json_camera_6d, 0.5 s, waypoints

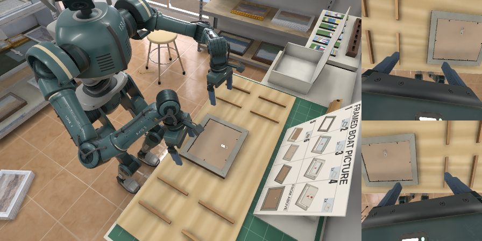R 16 92 763, 24 68 69, -37 73 -58, 110. L 170 -109 928, 19 73 66, -65 60 -47, 110. Base. Camera 792, -2 -63 -78
{"right": {"position": [0.016, 0.092, 0.763], "rotation": [0.897, 0.115, -0.428, -0.369, 0.728, -0.578], "gripper": 0.110}, "left": {"position": [0.170, -0.109, 0.928], "rotation": [0.735, 0.340, -0.587, -0.650, 0.599, -0.468], "gripper": 0.110}, "base": [0.000, 0.000, 0.000]}

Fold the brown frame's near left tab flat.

{"done": true}
